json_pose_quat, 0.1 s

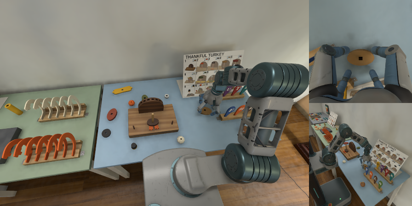R 429 -249 47, 0 0 -100, 93 36 0, 87, tips 0 -54 157, 53 0 157, 0 53 157, -53 0 157. Base. Head -7 54. Camera 12 154 742, 58 -8 -81, -13 -99 0
{"arm": {"position": [0.429, -0.249, 0.047], "rotation": [0.001, -0.564, -0.826, -0.001], "gripper": 0.087, "thumb": [0.000, -0.054, 0.157], "index": [0.053, 0.000, 0.157], "middle": [0.000, 0.053, 0.157], "ring": [-0.053, 0.000, 0.157]}, "base": [0.000, 0.000, 0.000], "head": [-0.131, 0.945]}

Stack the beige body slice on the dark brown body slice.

{"arm": {"position": [0.429, -0.248, 0.045], "rotation": [0.001, -0.564, -0.826, 0.000], "gripper": 0.088, "ring": [-0.054, 0.000, 0.158]}}
